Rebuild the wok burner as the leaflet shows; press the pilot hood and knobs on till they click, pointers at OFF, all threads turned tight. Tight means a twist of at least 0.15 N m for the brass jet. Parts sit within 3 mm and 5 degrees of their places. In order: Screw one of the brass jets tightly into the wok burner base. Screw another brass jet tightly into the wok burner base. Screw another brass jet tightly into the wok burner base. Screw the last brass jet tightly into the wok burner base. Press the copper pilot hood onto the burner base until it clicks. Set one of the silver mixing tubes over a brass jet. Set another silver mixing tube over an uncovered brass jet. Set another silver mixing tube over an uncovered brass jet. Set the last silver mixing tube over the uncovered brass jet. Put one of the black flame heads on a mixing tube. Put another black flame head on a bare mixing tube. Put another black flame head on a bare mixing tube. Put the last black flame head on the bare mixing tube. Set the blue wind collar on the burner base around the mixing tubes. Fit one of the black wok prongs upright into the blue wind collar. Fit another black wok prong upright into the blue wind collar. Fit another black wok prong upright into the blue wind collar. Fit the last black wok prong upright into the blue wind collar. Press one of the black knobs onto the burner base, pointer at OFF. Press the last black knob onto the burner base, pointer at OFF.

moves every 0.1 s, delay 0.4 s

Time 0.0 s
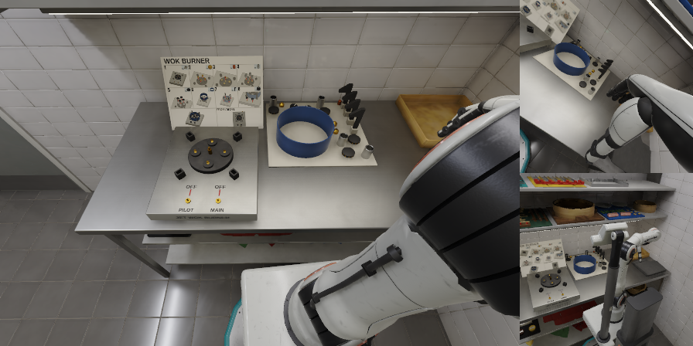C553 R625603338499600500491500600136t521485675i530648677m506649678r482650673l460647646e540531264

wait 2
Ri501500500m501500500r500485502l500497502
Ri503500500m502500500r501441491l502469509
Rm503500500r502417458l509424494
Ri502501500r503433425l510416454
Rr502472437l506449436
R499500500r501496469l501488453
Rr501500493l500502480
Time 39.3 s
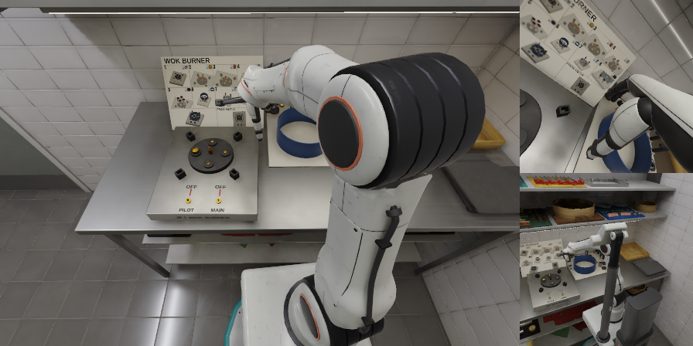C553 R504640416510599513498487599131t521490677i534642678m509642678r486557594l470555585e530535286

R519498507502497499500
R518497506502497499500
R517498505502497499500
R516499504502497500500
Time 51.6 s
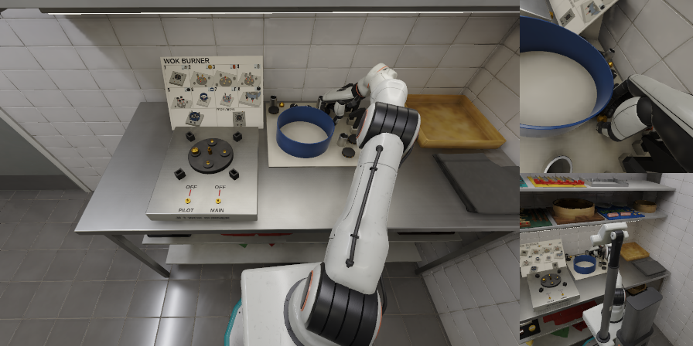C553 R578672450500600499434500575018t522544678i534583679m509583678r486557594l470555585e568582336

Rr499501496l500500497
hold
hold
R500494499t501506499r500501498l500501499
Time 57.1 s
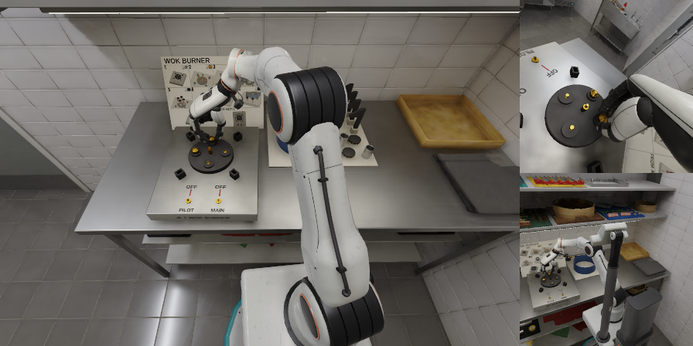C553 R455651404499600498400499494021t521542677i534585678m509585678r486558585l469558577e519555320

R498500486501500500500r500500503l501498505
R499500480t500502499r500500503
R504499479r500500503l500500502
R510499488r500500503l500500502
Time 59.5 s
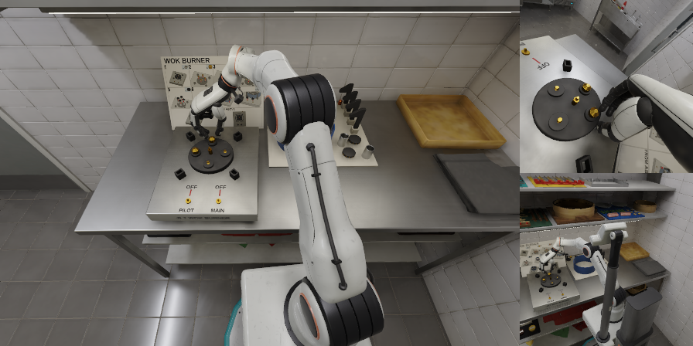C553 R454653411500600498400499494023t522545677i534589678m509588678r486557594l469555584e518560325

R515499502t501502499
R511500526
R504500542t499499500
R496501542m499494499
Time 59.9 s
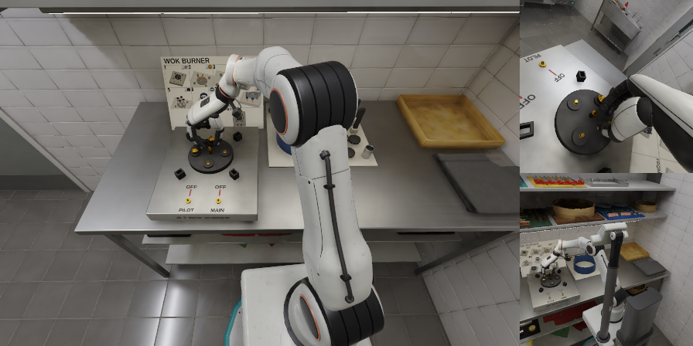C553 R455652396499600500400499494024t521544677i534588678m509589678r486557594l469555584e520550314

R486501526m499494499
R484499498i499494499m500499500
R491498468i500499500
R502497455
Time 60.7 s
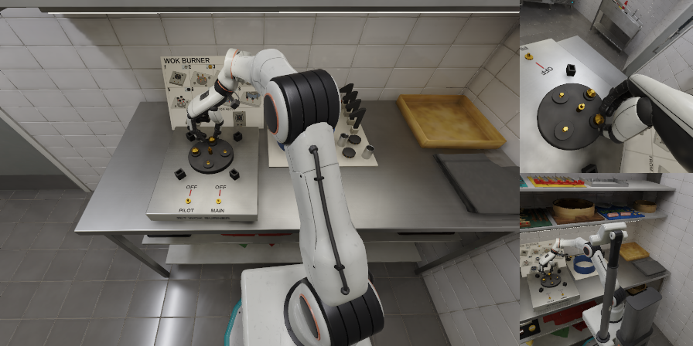C553 R453652404500600500400500494029t514538677i534588678m509588678r486557594l469555584e518557321

R504500542t499499500
R496500542
R486501526m499494498
R484499498i498494499m500499500
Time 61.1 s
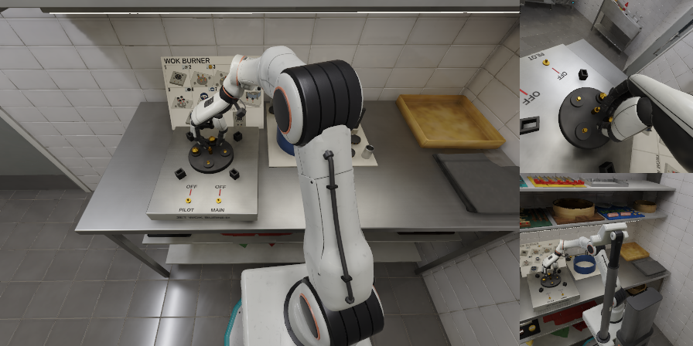C553 R458652399499600500400499494024t522545677i534588678m510591679r486557594l470555584e521550314

R491498468
R502497456i500499500m500501500
R510498459t506503500i500501500
R513499477t507508499
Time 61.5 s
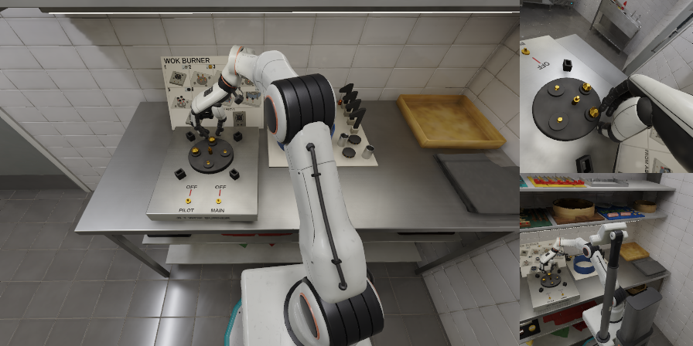C553 R454653411499600498400499494023t521544677i534589678m509588678r486557594l469555584e518561325

R515499502t501502500
R511500525
R504500542
R496500543m499494499
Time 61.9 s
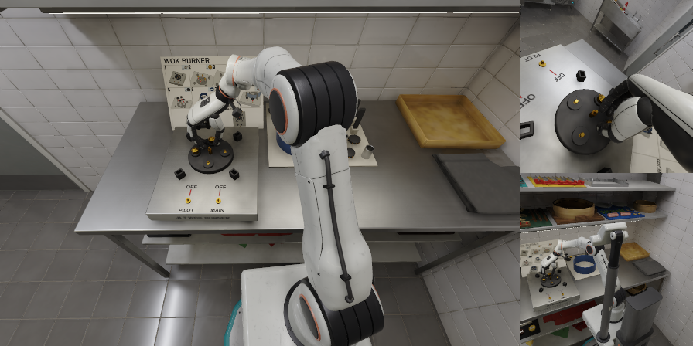C553 R455652396499600500400499494024t521543677i533588678m509589678r486557594l470555584e520550315

R486501526m500494498
R484499498i499494499m500499500
R491498468
R502497456
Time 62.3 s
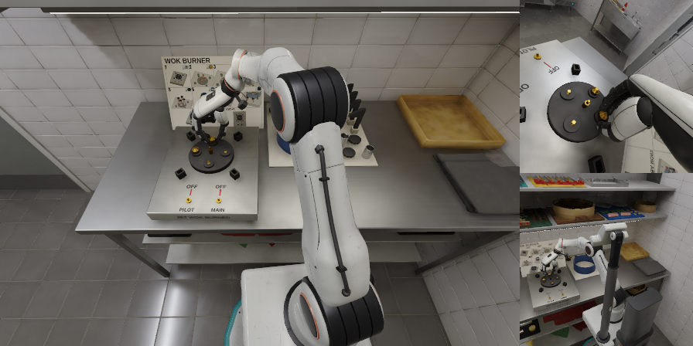C553 R457652408499600499400499494027t522544677i534595679m509591678r486557594l470555584e520555320

R510498458i501500500
R512499477t506507499
R515499503t501502500
R511500526
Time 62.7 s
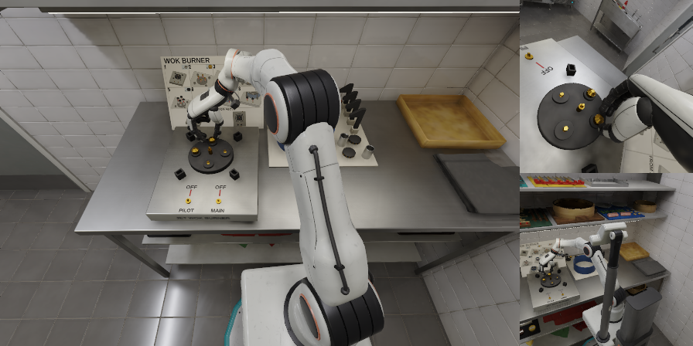C553 R453653404500600500400500494029t515538677i533588678m509588678r486557594l470555584e518557321

R504500542t499500500
R496500542m499494498
R486500525m500495498
R485499500i498494499m500499500
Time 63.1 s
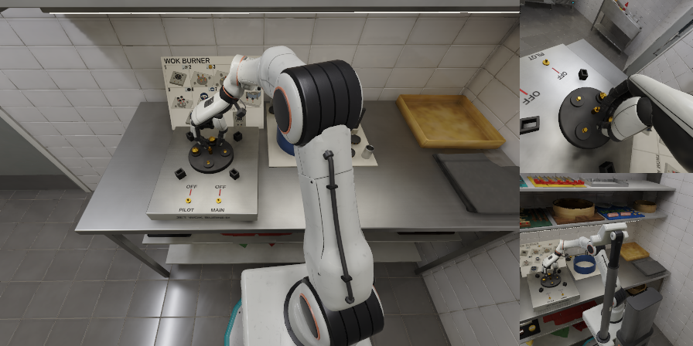C553 R458652399499600499400499494024t522545677i534588678m509591679r486557594l470555584e521550314

R495499475i499499500
R505498472m500501500
R508497486t502500500
R505499498t505503499
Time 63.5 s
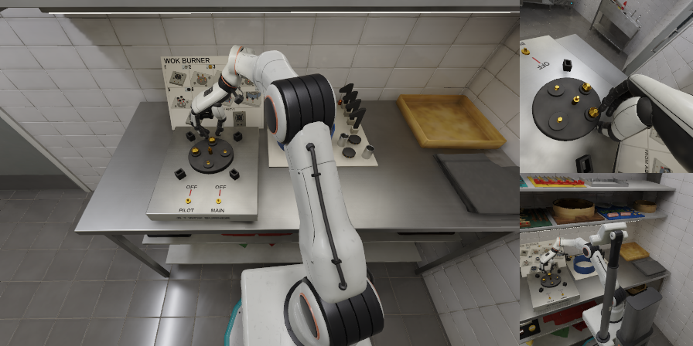C553 R454653411499600498400499494022t521545677i534589678m509588678r486557594l470555584e518561325

hold
Rt502502499
hold
Rt500502500
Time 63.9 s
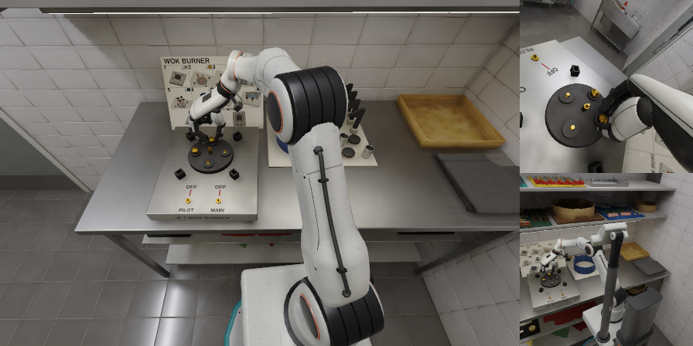C553 R455652404499600500400499494024t520543677i533588678m509589678r486557594l470555584e519554319

hold
hold
R502499499
hold
Rt499502500
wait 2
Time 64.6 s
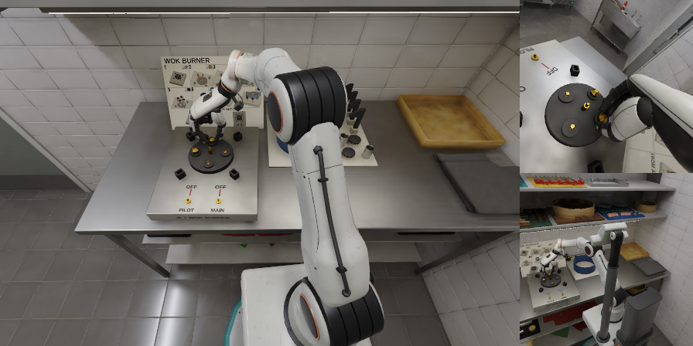C553 R455653404499600499400499494023t522544677i533588678m509589678r486557594l470555584e519555320

R498499490
R496499481
R499499477t500501499
R506499481500500499500
R512499495t500499500
R513498513
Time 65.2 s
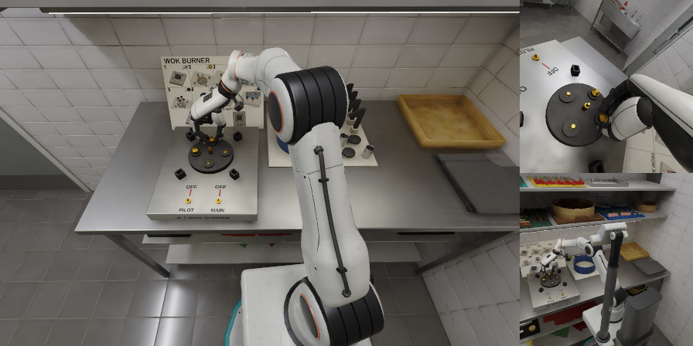C553 R455653403499600499400499494023t521544677i533588678m509589678r486557594l470555584e519554318

R508499533
R500500544
R490501534m499492498
R484500514i499494498
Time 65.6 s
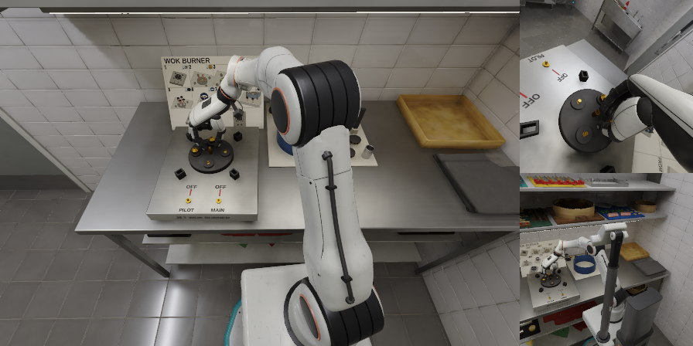C553 R457653397500600500400500494022t521545676i533588678m509589678r486557594l470555584e520549314

R487498482m500499500
R497497459m500501500
R508497456
R511499465t508507499
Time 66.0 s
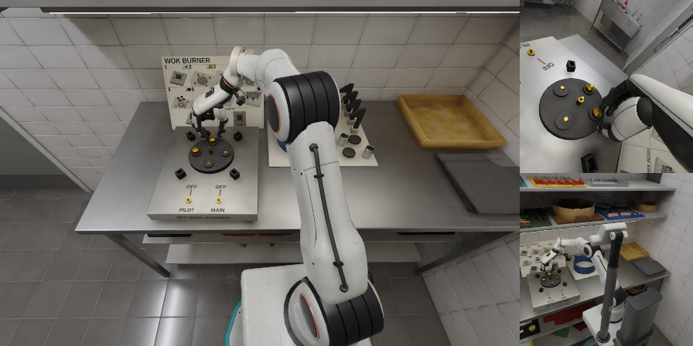C553 R456653411500600498400500494024t521544677i534590679m509589678r486557594l470555584e518560324

R514499491
R514500514t501501500
R508500535t499500500
R500500544
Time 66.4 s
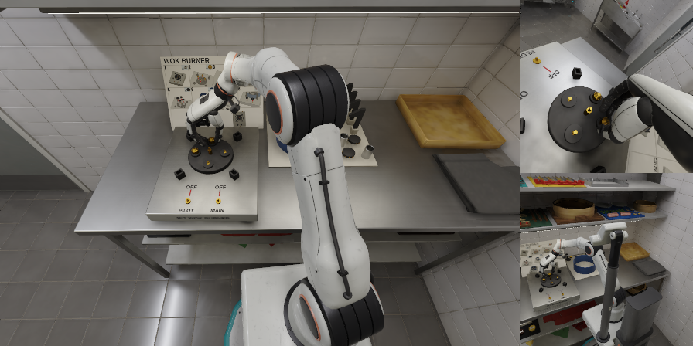C553 R454653399500600499400500494026t519541677i534588678m509589678r486557594l470555584e519551316

R490501535m499492498
R484500514
R487498482m500499500
R497497458
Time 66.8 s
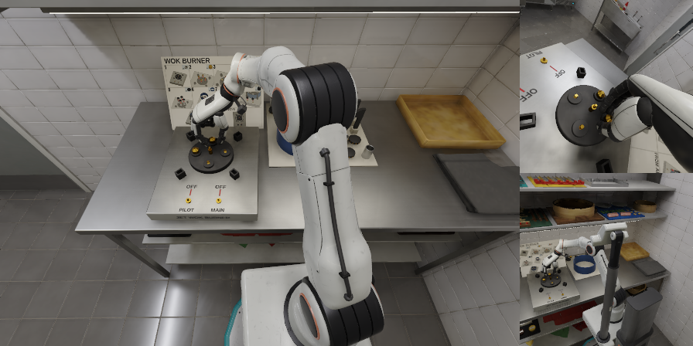C553 R458652403500600499400500494026t522545677i534588678m510596680r486557594l470555584e520553319

R507497455m500501500
R511499465t508506499
R514500491
R514500514t501501500
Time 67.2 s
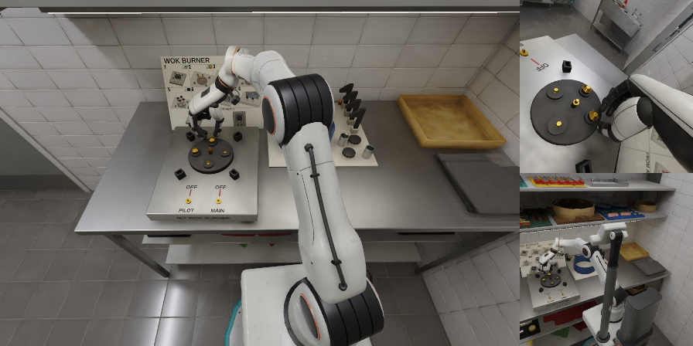C553 R453653408501600498400500494022t521545676i534588678m509588678r486557594l470555584e517559323

R508500535
R500499544t499500500
R490500534m499492498
R483500514
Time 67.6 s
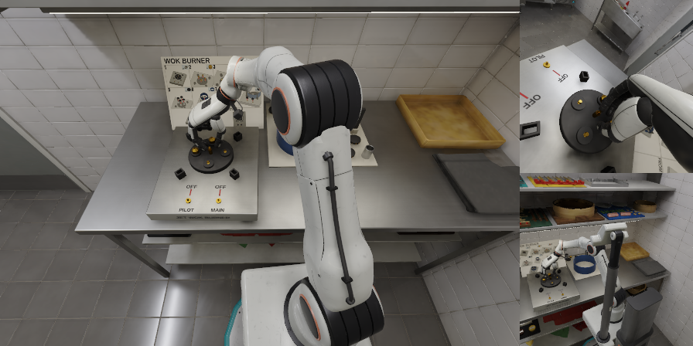C553 R456653396500600500400500494023t522545676i534588678m509589678r486557594l470555584e520549313

R487499482m500499500
R497497459m500501500
R508497455
R512499464t509506500
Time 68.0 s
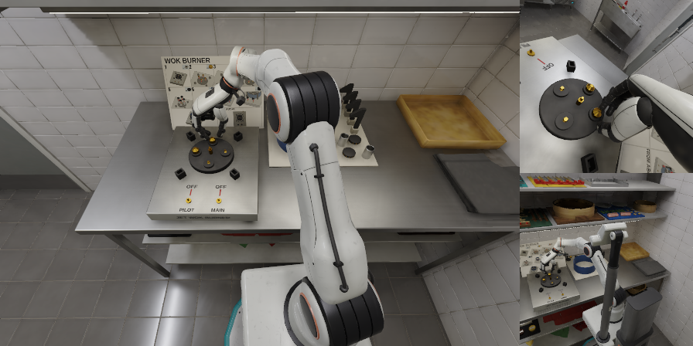C553 R456653411500600498400500494024t521545676i534590678m509589678r486557594l470555584e518560324

R514500491
R513500515t501501500
R507500534
R500499544
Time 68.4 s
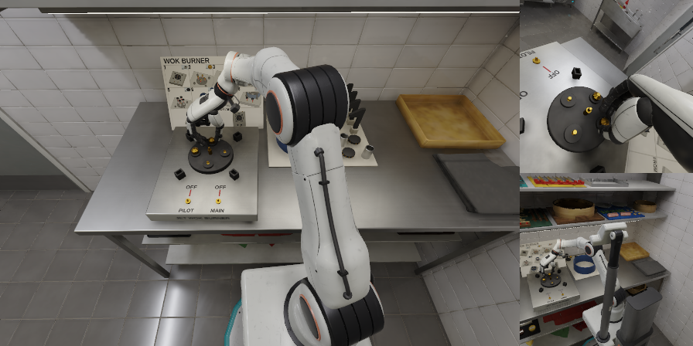C553 R454653399500600499400500494026t519541677i534588678m509589678r486557594l470555584e519551316

R491500535t499499500m499492498
R484500515m500498499
R489499486
R501498469m500501500
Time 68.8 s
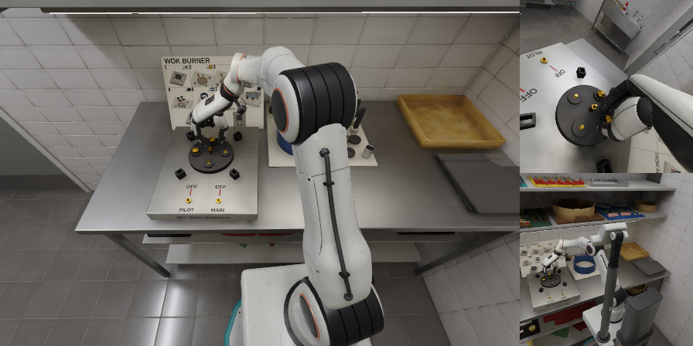C553 R458652403500600499400500494026t522545677i534588678m509595680r486557594l470555584e520553318

R508498478
R506498493t504503500
R503500501t504504499
hold
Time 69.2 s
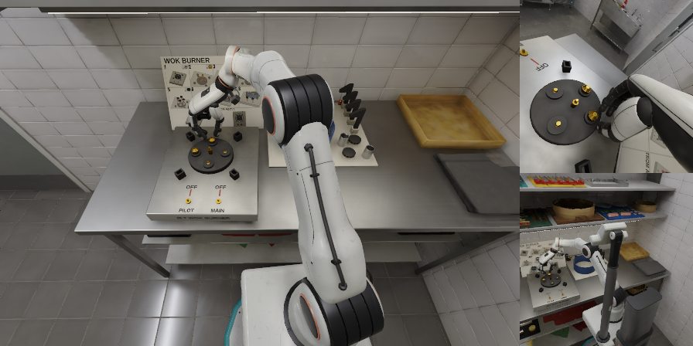C553 R453653409501600498400501494023t521544676i534588678m509588677r486557594l470555584e517559323

hold
R501499499t501503500
R501499497
R499499490t500503500
